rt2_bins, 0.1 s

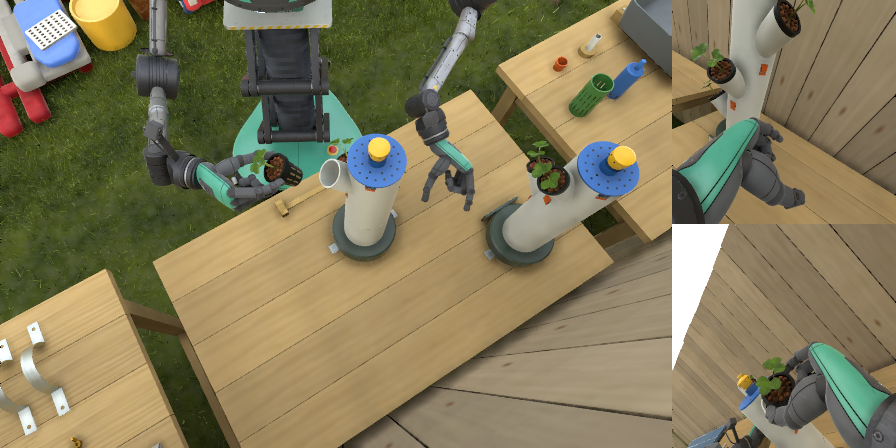R 595 26 435, -29 96 -2, 93 29 23, 35, tips 16 9 124, 15 74 125, 6 45 63, -10 43 56, -22 42 51. L 576 389 221, 79 -22 -57, -27 -96 0, 54, tips 15 1 125, 14 -94 126, 6 -44 74, -10 -40 66, -21 -39 59. Base. Camera 938 129 1138, -32 1 -95, 3 100 0

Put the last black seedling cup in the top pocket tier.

0 127 137 130 132 129 133 203 128 128 128 128 128 128 128 128 128 128 128 128 128 128 128 128 128 128 128 128 128 109 128 128 128 128 128 128 128 128 128 128 128 128 128 128 128 128 128 128
